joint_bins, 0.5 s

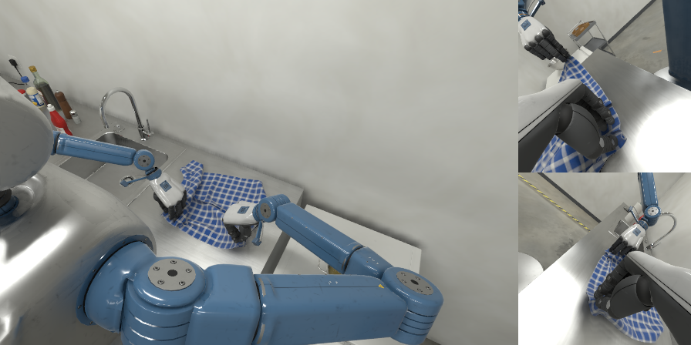R joints 61 56 -93 119 83 -41 -35, 498 -128 175, 1 2 -100, 0 100 2, 0, tips 22 55 177, 34 67 177, 7 66 176, -14 61 80, -31 59 72. L joints 52 57 -89 105 98 -46 -68, 511 217 82, 0 1 -100, 17 99 1, 20, tips 21 -30 177, 33 -73 178, 9 -69 178, -14 -57 94, -30 -56 85. Torso joints 642. Camera -10 -437 1149, 63 29 -72, 45 -89 3

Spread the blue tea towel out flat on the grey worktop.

128 128 128 128 128 128 128 0 128 128 128 128 128 128 128 128 128 128 128 128 128 128 128 128 128 128 129 127 128 129 0 130 96 119 125 140 122 126 141 121 128 128 124 129 127 124 128
